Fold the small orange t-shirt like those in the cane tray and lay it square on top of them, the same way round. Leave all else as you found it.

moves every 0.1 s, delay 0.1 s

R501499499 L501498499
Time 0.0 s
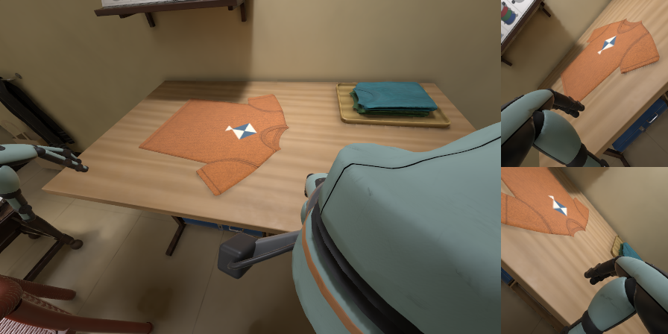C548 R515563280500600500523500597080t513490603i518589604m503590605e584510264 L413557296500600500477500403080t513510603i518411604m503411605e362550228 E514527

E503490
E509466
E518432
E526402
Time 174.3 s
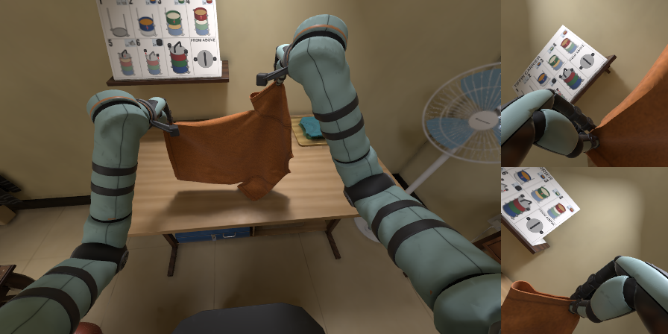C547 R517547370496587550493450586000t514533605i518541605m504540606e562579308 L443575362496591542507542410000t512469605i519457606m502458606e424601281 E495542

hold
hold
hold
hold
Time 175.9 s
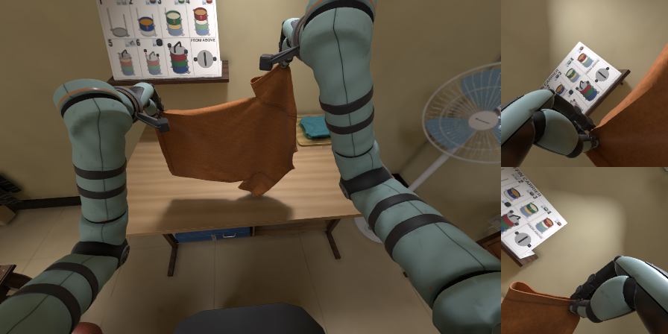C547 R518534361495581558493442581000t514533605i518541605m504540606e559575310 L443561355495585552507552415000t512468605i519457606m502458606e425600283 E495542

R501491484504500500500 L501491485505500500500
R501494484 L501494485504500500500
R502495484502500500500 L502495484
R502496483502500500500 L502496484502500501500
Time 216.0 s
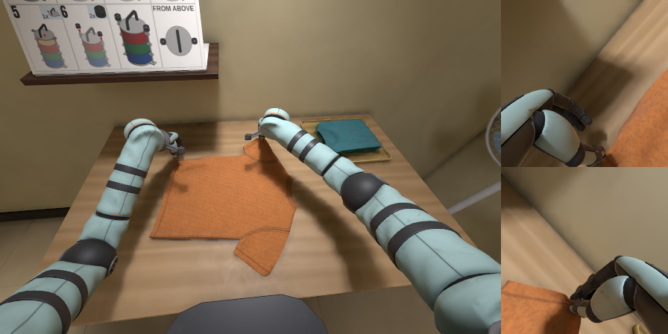C551 R512625389498599517492483598000t514533605i518541605m504540606e562585300 L437623365499600505502505400028t512480605i518440605m503440605e420604271 E495542

L500497502499501500500i500503500m500501500
L501497502499501500500t501492498i500505499m500503499
L501496502499501500500t500498500i500501500m500501500
L501497502499501500500t501493498i500505499m500503499
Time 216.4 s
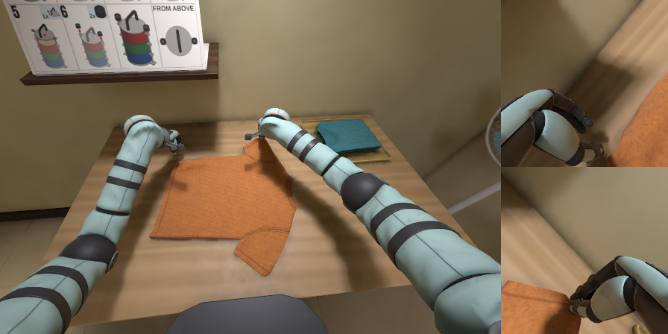C551 R512625389498599517492483598000t514533605i518541605m504540606e562585300 L437622366500600504501504400020t513476604i518444605m503443605e420603273 E495542

L500497502499501500500t500503501i500499501m500500501
L500497502498501500500
L501497501498501500500
L501497502499501500500
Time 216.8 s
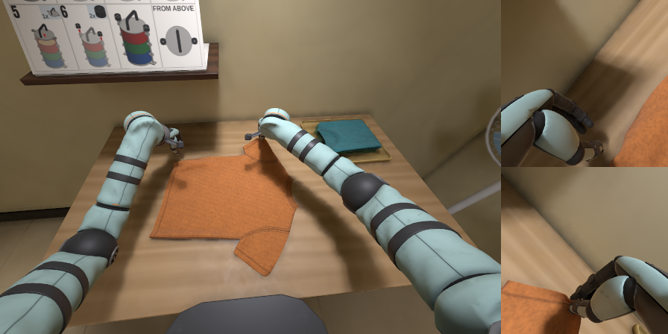C551 R512625389498599517492483598000t514533605i518541605m504540606e562585300 L437622367500600501499501400020t513477604i518444606m503443605e420601275 E495542

L501498502499501500500
L500499501499501500500
L500498500
hold
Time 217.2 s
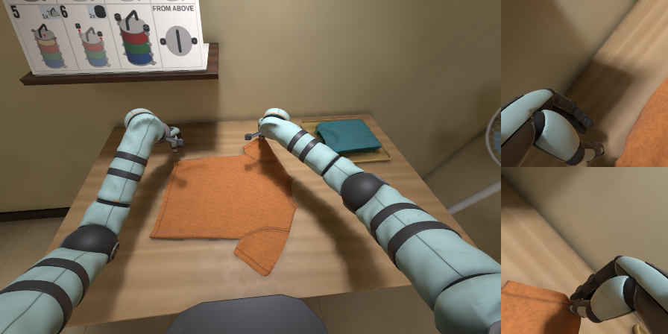C551 R512625389498599517492483598000t514533605i518541605m504540606e562585300 L437622368500600499498499400022t513478605i518444606m503443606e421599276 E495542

L501498499
hold
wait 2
L512501501t500504500i500495500m500496500
L523504502
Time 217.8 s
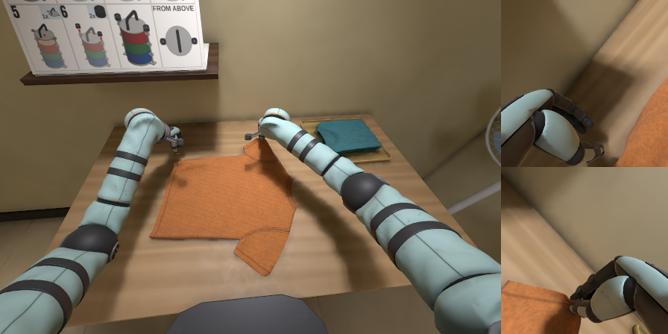C551 R512625389498599517491483598000t514533605i518541605m504540606e562585300 L438622369500600500498500400022t513478605i518444606m503443606e421599277 E495542

L525505502
L523505502
L518506501
L513507500
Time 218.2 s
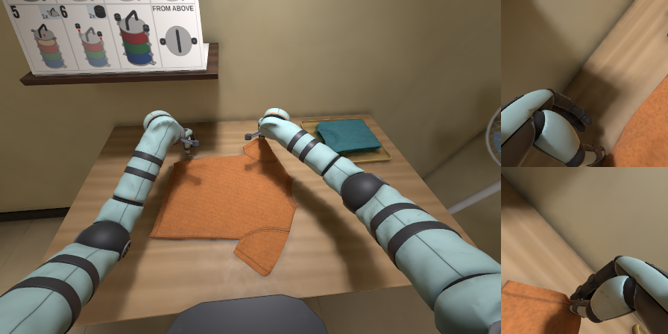C551 R512625389498599517492483598000t514533605i518541605m504540606e562585300 L448625370500600499498499400030t513482605i518439606m503439606e426599278 E495542

L509508499
L507509498
L505510498
L504509498
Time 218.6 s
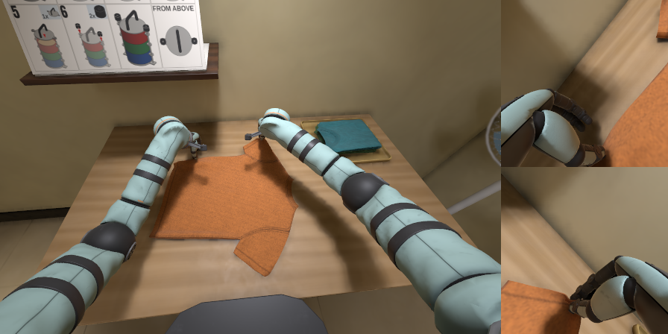C551 R512625389498599517492483598000t514533605i518541605m504540606e562585300 L452629370500600500498500400030t513482605i518439606m503439606e429600278 E495542

L502508498
L500507498
L500505499
L500503499
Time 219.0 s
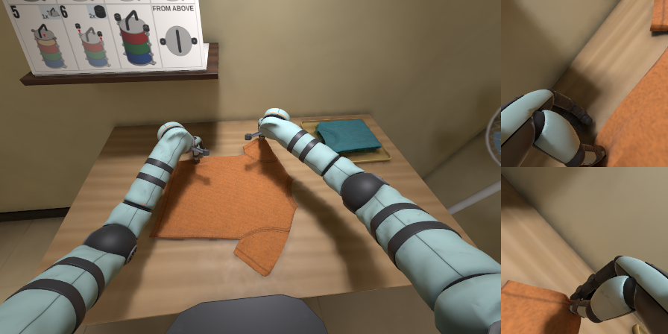C551 R512625389498599517492483598000t514533605i518541605m504540606e562585300 L453634370500600499498499400030t513482605i518439606m503439606e429601277 E495542

L500501499
hold
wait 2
L500500498t500494500i500506500m500505500
L500500497t500493500i500507500m500506500
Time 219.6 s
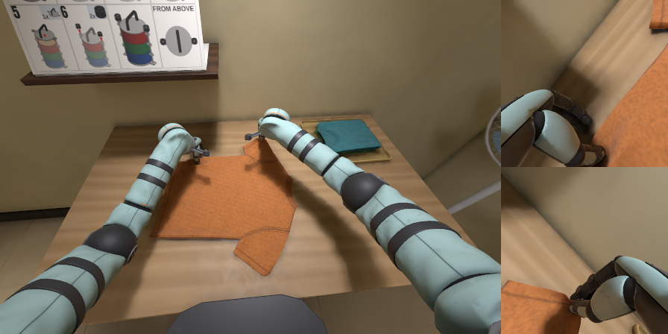C551 R512625390498599517492483598000t514533605i518541605m504540606e562585300 L453634370500600500498500400030t513482605i518439606m503439606e429601277 E495542

L500500497i500507500m500506500
L500500497t500494500i500507500m500506500
L500500497t500494500i500507500m500506500
L500500497i500507500m500506500
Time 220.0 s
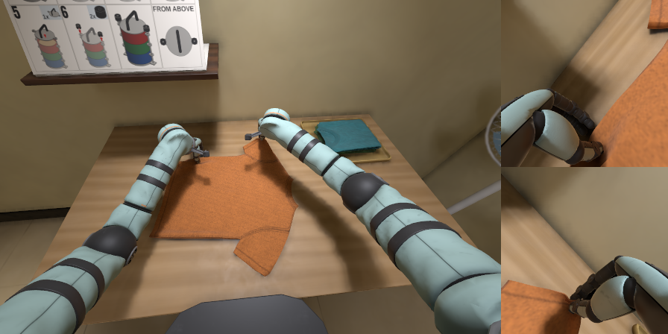C551 R512625390498599517492483598000t514533605i518541605m504540606e561585300 L453634369500600499498499400017t512476605i518447606m503446606e429602277 E495542

L500500497t500494499i500507499m500506499
L500500497t501494499i500507499m500506499
L499500497t501494500i500507499m500506500
L499500497m500505500
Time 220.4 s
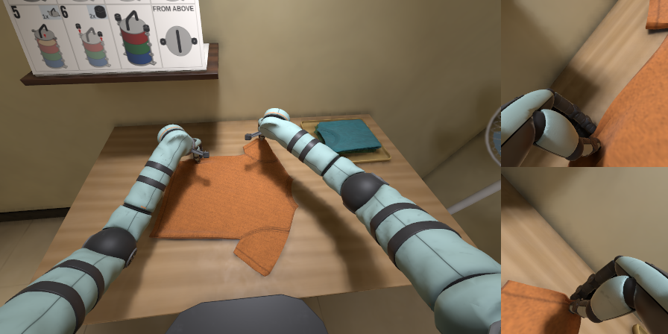C551 R512625390498599517491483598000t514533605i518541605m504540606e561585300 L453634368500600500498500400004t512471604i518455605m503453605e429602276 E495542

L500500497t500495500i500505499m500505500
Lt500493500m500506500
Lt500492499i499505498
Lt501491497i499508497m501504498
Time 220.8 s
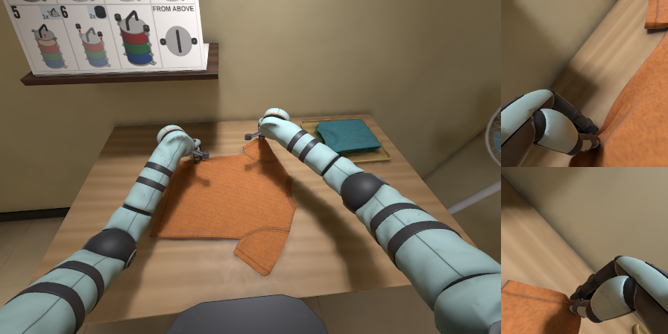C551 R512625390498599517492483598000t514533605i518541605m504540606e561585300 L453634368500600500498500400000t513468606i519457606m503458606e429603276 E495542

Lt501484494i498513495m501505497
Lt502479491i497516493m501507496
hold
hold
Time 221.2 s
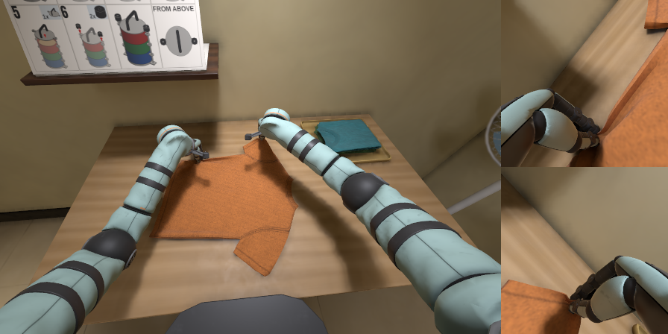C551 R512625390498599517492483598000t514533605i518541605m504540606e562585300 L453634368500600500498500400000t512466605i521459605m504461605e429603276 E495542

hold
hold
hold
R500496498 L500497498501501500500
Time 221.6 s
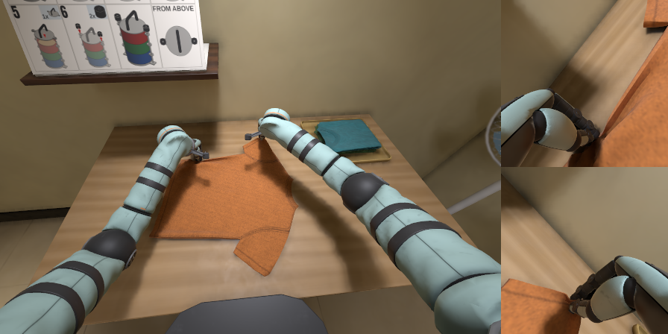C551 R512625390498599517492483598000t514533605i518541605m504540606e562585300 L453634368500600500498500400000t512461603i519463604m504462605e429603275 E495542

R500493497500501500500 L500494498
R500492496 L499492498502500500500
R500491495500501500500 L500491497
R500491494 L500491496502500500500
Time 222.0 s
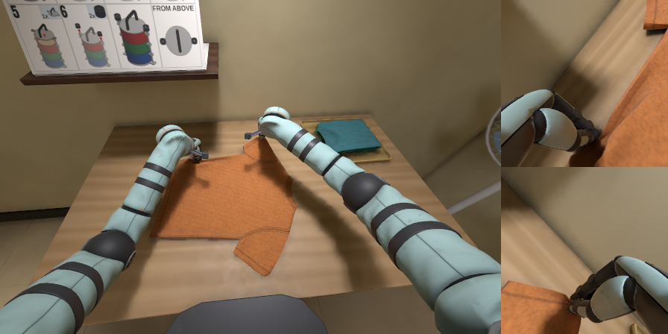C551 R512623389498599517492483598000t514533605i518541605m504540606e562585300 L453633367500600501497501400000t511460603i519463604m504461605e428603275 E495542

R500491494500501500500 L500491496502500500500e496498500
R500491494500502500500 L500491497
R500491494 L500491496502500500500
R500492494501501499500 L500491496503500500500
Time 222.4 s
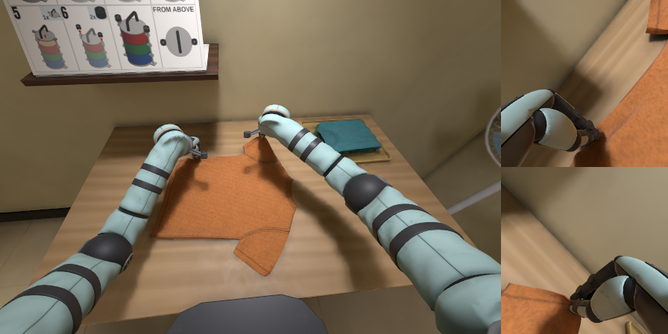C551 R512620387499599517494483598000t514533605i518541605m504540606e563586300 L453630367500600504497504400000t511460603i519463604m504461605e427604274 E495542

R501491493 L500490495504500500500t501503501i499495502m500497500
R500490492501501500500 L501490495504500500500
R500490491 L501490494504500500500
R500490491501501500500 L500490494504500500500t502499500i499501500m500501499
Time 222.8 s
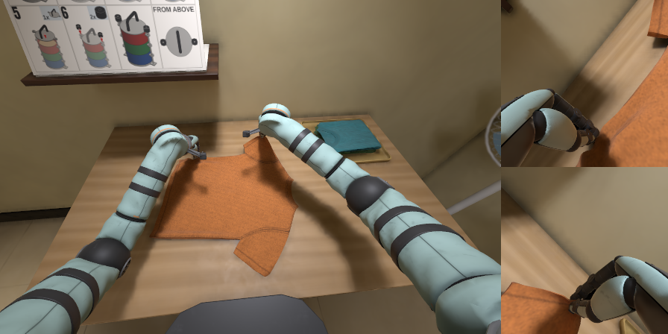C551 R512617384499598518496482598000t514533605i518541605m504540606e565587299 L453626365500600509497509400000t511461603i518460605m503459605e426606272 E495542

R500490490501502500500e504500500 L499489494504500500500t502500500i500501500m500501500
R500490489501502500500 L500489493504500500500t501501500i501500500
R500490490501501500500 L500490493503500500500m499500500
R500493494 L500493495502500500500t501502500i501498501
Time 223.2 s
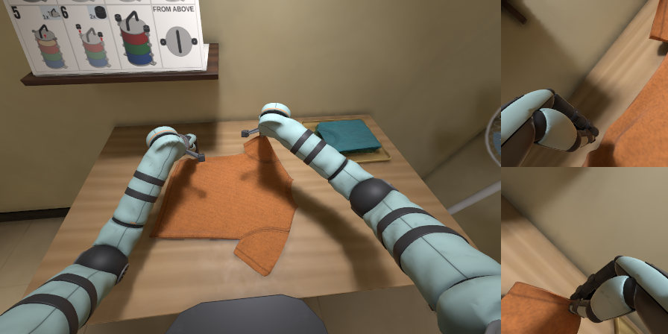C551 R512613380500598520498480598000t514533605i518541605m504540606e567588298 L453622363500599515497515401000t511461603i518460605m503458606e425608269 E495542

Lt501502500
R500498499
Lt500501500
Li501499500
Lt500501500
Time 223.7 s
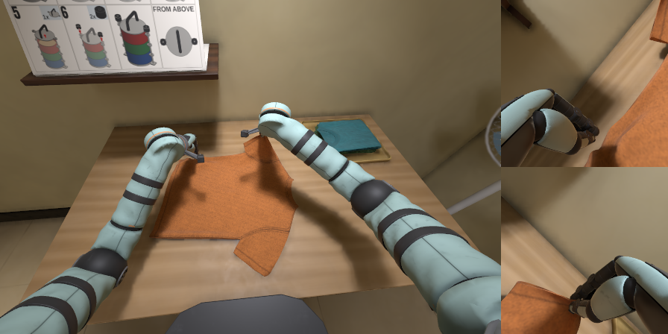C551 R512612379500598520498480598000t514533605i518541605m504540606e567588298 L453621362500599517497517401000t511461603i519459605m502458605e425608268 E495542

Lt500500499i501500500
R500498498501500500500 Lt500501500i501499501
R500497493 L497497501t499513503i502490503m499490503
R500495488502501500500 L494496503499500500500t499534504i503470503m499468504
R500494487502501500500 L493496504498500500500t498545501i501459500m499456501
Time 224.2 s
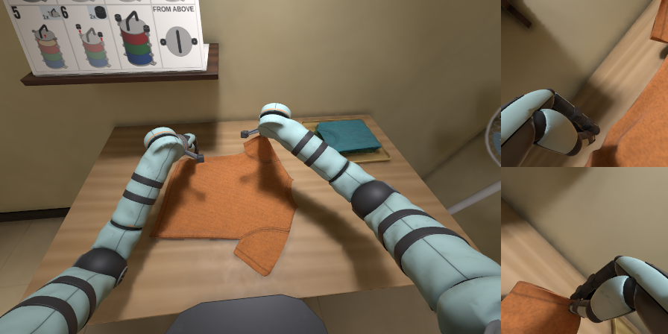C551 R512611378500598521498479598000t514533605i518541605m504540606e568589297 L452621362500599517497517401000t511463603i521457606m502457606e424608268 E495542

R500495486502500500500 L494495504498500500500t501540498i500464498m500466499
R500495486502500500500 L494495503498500500500i499474495m502481497
R500496486502501500500 L494496503498500500500i497487496m502490497
R500496486503501500500 L494496503498500500500t501503499i497494498
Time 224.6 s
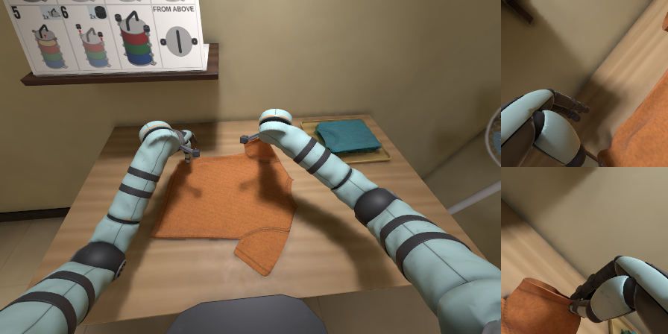C551 R512610373500597524499476597000t514533605i518541605m504540606e570592295 L449619364500599514497514401080t510508604i522416606m501415608e424606271 E495542

R500497485 L494496502t501501500m501497499
R499498485503501500500 L494497502498500500500
R499499485503501500500 L494497502t501499500i499501500m501501499
R500498484503501500500 L495497501498500500500
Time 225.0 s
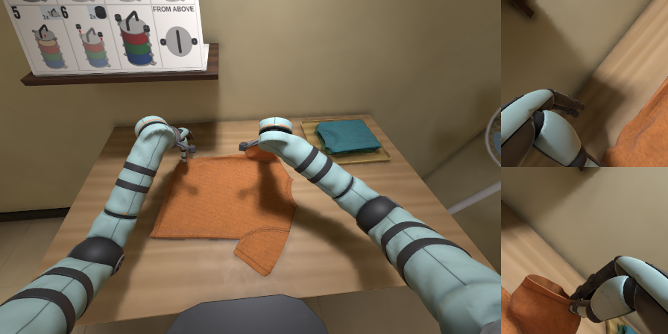C551 R512609367500596528500472596000t514533605i518541605m504540606e571596292 L446619366500599511497511401080t512512603i519410604m503410606e423604273 E495542

R500498484503500500500e505506494 L495498501
R500498484504501500500e505505494 L495498501498500500500
R500499484504501500500 L495498501
R499499485503501500500 L495498501498500500500
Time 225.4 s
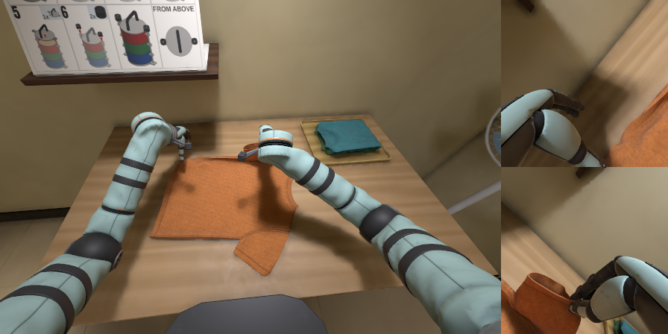C551 R512609361500594533501467594000t514533605i518541605m504540606e573599288 L444618367500600508497508400080t512511603i518411604m504411605e422602274 E495542

R499499485503501500500 L495498501
R499499485503500500500 L495498501499500500500
R500500485503500500500 L496498500498500500500
R500500485503500500500 L496498500498500501500
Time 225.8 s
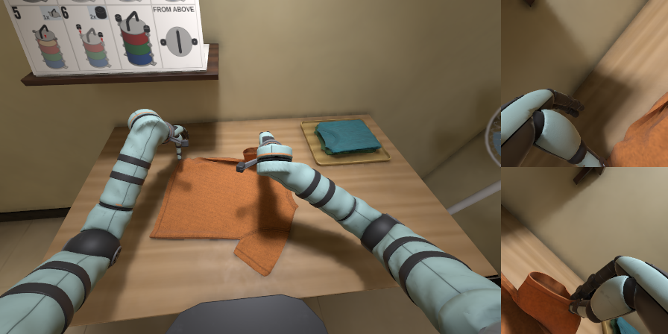C551 R511609354501593538502462592000t514533605i518541605m504540606e574603285 L442618368500600505497505400080t512511603i518411604m504411605e422601275 E495542

R500501486503500500500 L495498500498500501500
R500501486503500499500 L495498500498500500500
R500502486502500499500e504504495 L496498500
R500503486502500500500 L496498500499500500500
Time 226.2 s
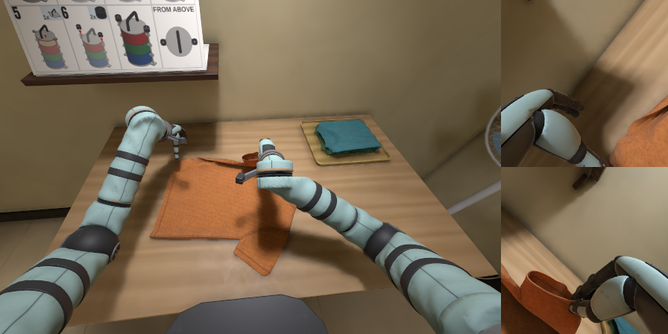C551 R511610349501591542502458591000t514533605i518541605m504540606e575606281 L440618368500600502497502400080t512511603i518411604m504411605e421599277 E495542

R500503488503500500500 L497498500498500500500
R500501492 L498498499
hold
hold
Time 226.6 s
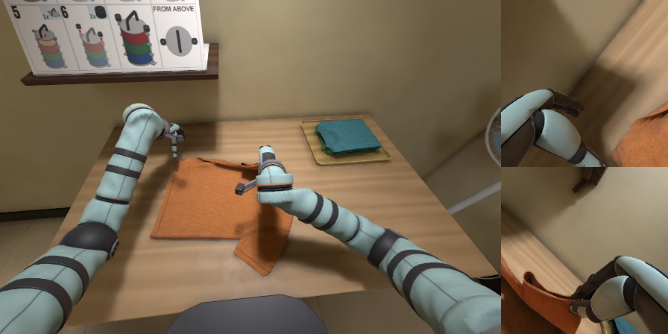C551 R511611344501589545502455589000t514533605i518541605m504540606e576608278 L438618368500600500497500400080t512511603i518411604m504411605e421598278 E495542

hold
hold
L502501499t500493501i500510501m500507500
L504503498t500487501i500516501m500512500
L504504498t501487502i500515501m500513501
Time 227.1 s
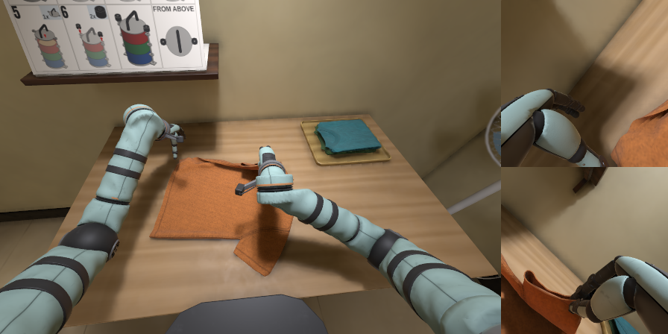C551 R511611344501589545502455589000t514533605i518541605m504540606e576608278 L439619368500600500497500400080t512508603i518417605m504414605e421598277 E495542

L503504498i500513500m500513500
L503504499t501494499i500513500m500512500
L503504499i500507500m500512500
L503503498t500494499i500505500m500505500
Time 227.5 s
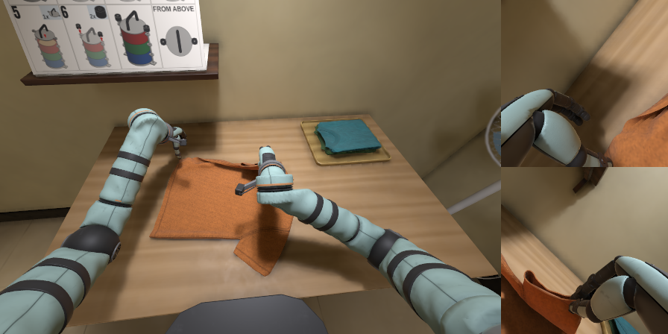C551 R511611344501589545502455589000t514533605i518541605m504540606e576608278 L440622368500600500497500400050t513495605i518434605m504430605e422600277 E495542

L503503498t499489500i500503500m500505500
L503504498t500497500m500501500
L503504499t500495500i499505500m500503500
L502504499i500501500
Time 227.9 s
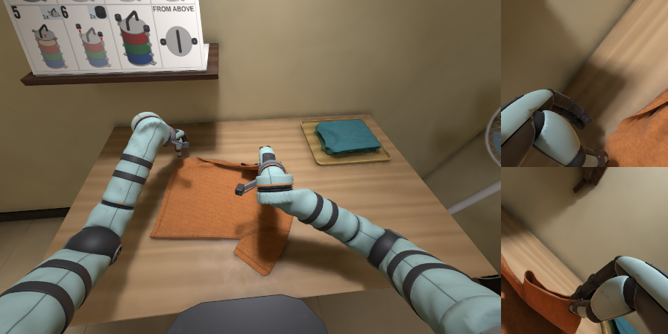C551 R511611344501589545502455589000t514533605i518541605m504540606e576608278 L441624368500600500497500400038t513488605i518438605m504436605e422600276 E495542

L502504498t500495500i500499500
L502504498t500497500i500500499
L502504499t500494499i500503499m500503499
L501504499t500499500i500501500m500501500
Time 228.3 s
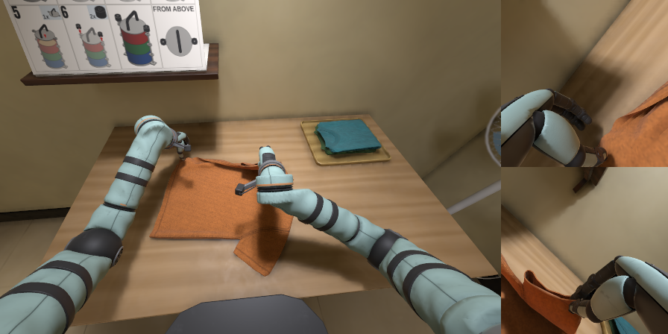C551 R511611344501589545502455589000t514533605i518541605m504540606e576608278 L442627368500600500497500400033t513484604i518439605m504438605e422601276 E495542

L501504498i500498501
L502504498
L502503499
L501503499
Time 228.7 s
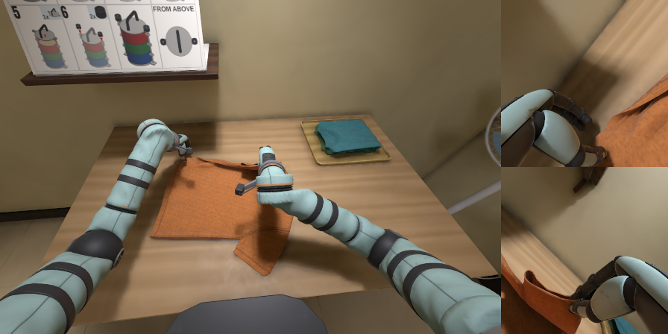C551 R511611344501589545502455589000t514533605i518541605m504540606e576608278 L442629367500600500497500400032t513483604i518438605m504438605e423602275 E495542

L500504499
L500505499
L500504498
L500504498
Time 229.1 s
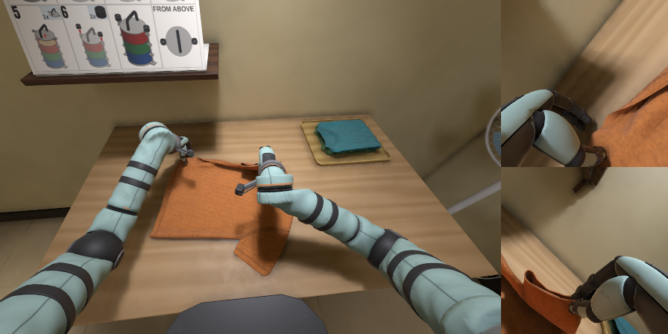C551 R511611344501589545502455589000t514533605i518541605m504540606e576608278 L443632367500600500497500400032t513483604i518438606m504438605e423602274 E495542

L500505499
L500505499
L500504499
hold
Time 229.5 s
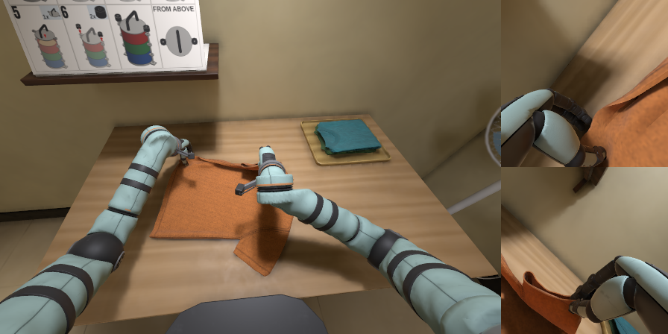C551 R511611344501589545502455589000t514533605i518541605m504540606e576608278 L442634367500600500497500400032t513483604i518438606m504438605e423603274 E495542

hold
L500500499
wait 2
L500500498t500497500i500504500m500503500
Lt500495500i500506500m500505500
L500500497
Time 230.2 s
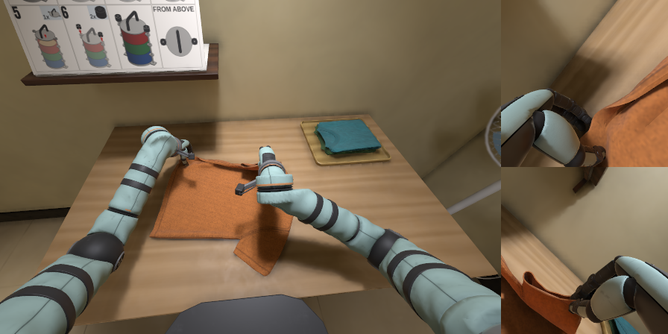C551 R511611344501589545502455589000t514533605i518541605m504540606e576608278 L442635367500600500497500400030t513482604i518440606m504440605e423603274 E495542

L500500497t500495500i500506500m500505500
L500500498t500496500i500506500m500505500
L500500498t500496500i500506500m500505500
L500500497t500495500i500506500m500505500
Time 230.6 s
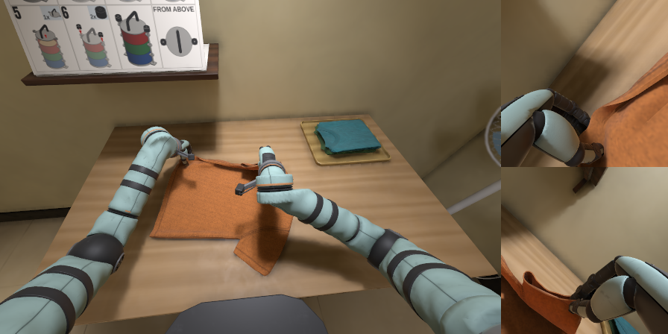C551 R511611344501589545502455589000t514533605i518541605m504540606e576608278 L443635367500600500497500400019t512479605i518447606m504446605e423603274 E495542

Li500506500m500505500
L500500498t501495500i500506500m500505500
L500500497t501495500i500507500m500505500
Lt500495500i500507499m499505500
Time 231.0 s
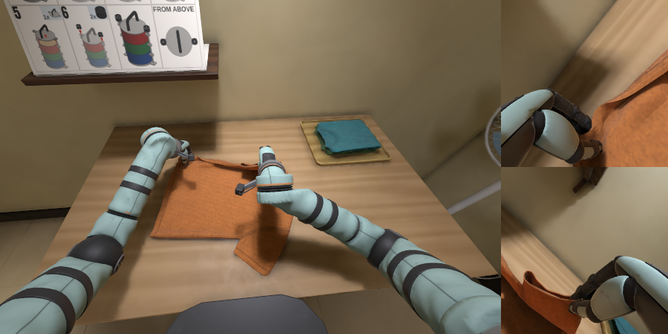C551 R511611344501589545502455589000t514533605i518541605m504540606e576608278 L443634366500600500497500400009t512474605i518454606m504452605e423604273 E495542

L499500497t500495500i500507498m499505500
Lt500494500m500505500
Lt500494500m500506500
Lt500497499i499501500m500503499
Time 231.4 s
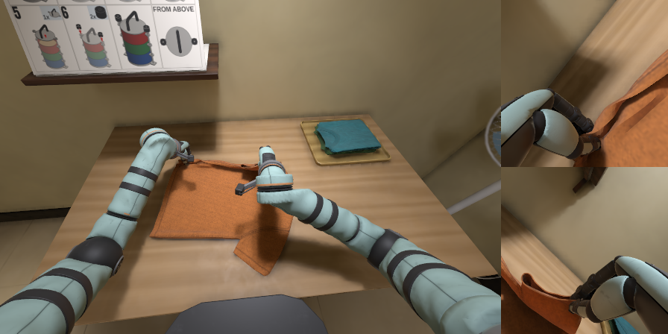C551 R511611344501589545502455589000t514533605i518541605m504540606e576608278 L442634365500600500497500400001t513471605i518458605m503457606e422604272 E495542

L500501499t501492497i499505498m500503498
Lt501487496i499508497m501505497
Lt501485495i499510496
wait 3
L499497498502500500500
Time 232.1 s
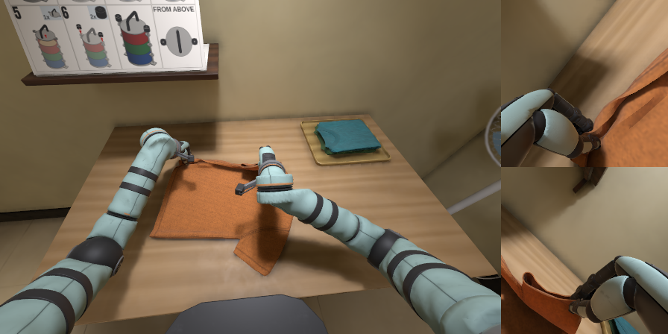C551 R511611344501589545502455589000t514533605i518541605m504540606e576608278 L443634365500600500497500400000t513470605i519459605m504458606e423604272 E495542

L499494497503500500500
L499491497503500500500
L500490497504500500500
L500491496505500500500
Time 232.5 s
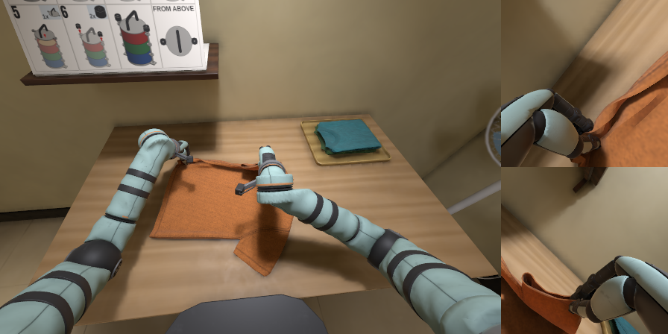C551 R511611344501589545502455589000t514533605i518541605m504540606e576608278 L442633364500600503497503400000t513470605i519459605m504458606e422605271 E495542

L500492496505500500500
L500492496505500500500
L500493496505500500500
L500493496505500500500
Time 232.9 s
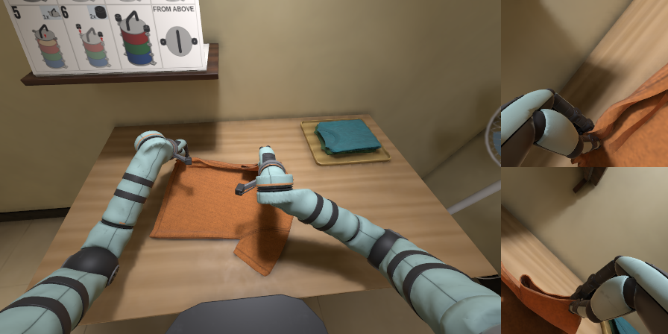C551 R511611344501589545502455589000t514533605i518541605m504540606e576608278 L442630364500599510497510401000t513470605i519459605m504458606e420607268 E495542

L499494495505500500500
L500496496
hold
hold
